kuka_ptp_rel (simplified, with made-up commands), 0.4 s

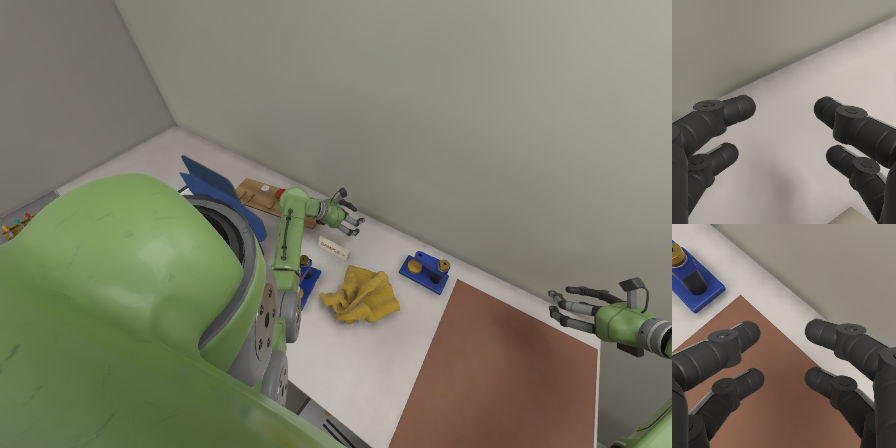R joints 19 -14 84 35 75 -106 58, 601 -199 1069, 44 55 -71, 78 -63 0, 28, tips 18 -22 147, 18 22 146, -18 22 147, -18 -22 147. L joints 38 -14 54 55 71 -88 48, 574 363 955, 69 -33 -65, -43 -90 0, 37, tips 18 26 146, 18 -26 146, -18 -40 147, -18 39 146. Torso joints 806. Base. Head 39 51. Camera 92 48 1646, 48 39 -78, 63 -78 0

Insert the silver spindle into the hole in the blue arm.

R: PTP_REL {A1 -0.02, A2 0.12, A3 -0.09, A4 -0.07, A5 -0.03, A6 0.03, A7 -0.01}
R: GRIP(28.3)
L: PTP_REL {A1 1.97, A2 -1.72, A3 1.64, A4 1.93, A5 -16.59, A6 14.54, A7 14.44}
L: GRIP(6.5)
L: SET_thumb({thumb_x 0.0, thumb_y -19.3, thumb_z -6.1})
L: SET_index({index_x 0.0, index_y 27.5, index_z -9.1})
L: SET_middle({middle_x 0.0, middle_y 27.5, middle_z -7.0})
L: SET_ring({ring_x 0.0, ring_y -27.8, ring_z -7.1})
